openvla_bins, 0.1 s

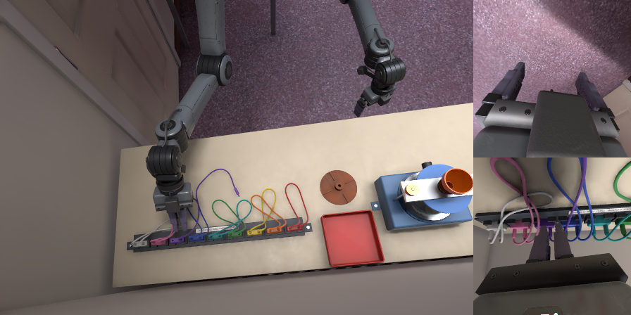R -156 188 814, 9 88 47, 99 -12 3, 14. L 496 -190 1093, 12 35 93, -89 45 -5, 94. Base. Camera 1638, -12 -35 -93

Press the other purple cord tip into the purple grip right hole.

132 119 127 121 97 107 37 128 128 128 128 128 128 255 128 128 128
